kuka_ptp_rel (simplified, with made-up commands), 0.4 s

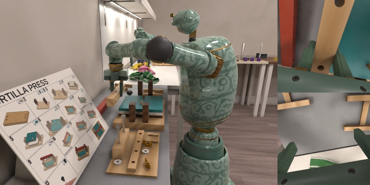R joints 130 66 -93 127 -112 125 117, 394 -279 181, 1 0 -100, 99 -14 1, 110. L joints 124 38 -106 99 -106 101 -72, 525 179 110, 0 0 -100, -99 15 0, 32. Torso joints 228. Base. Camera 445 1116 397, -3 -96 -29, -100 3 -1

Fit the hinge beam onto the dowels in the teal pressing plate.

R: PTP_REL {A1 0.04, A2 0.07, A3 -0.02, A4 -0.05, A5 -0.01, A6 0.03, A7 -0.13}
L: PTP_REL {A1 8.05, A2 15.38, A3 -0.58, A4 19.44, A5 -0.03, A6 5.19, A7 1.87}
L: GRIP(21.3)
